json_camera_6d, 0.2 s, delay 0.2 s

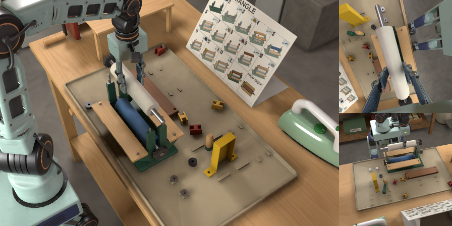R -114 -93 1223, 0 65 76, -83 42 -37, 47. Base. Camera 1112, 0 -66 -75
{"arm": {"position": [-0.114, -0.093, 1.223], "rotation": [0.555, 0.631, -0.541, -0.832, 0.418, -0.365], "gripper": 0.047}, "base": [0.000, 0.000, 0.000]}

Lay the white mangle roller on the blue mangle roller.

{"arm": {"position": [-0.115, -0.070, 1.249], "rotation": [0.555, 0.631, -0.542, -0.832, 0.419, -0.364], "gripper": 0.037}, "base": [0.000, 0.000, 0.000]}
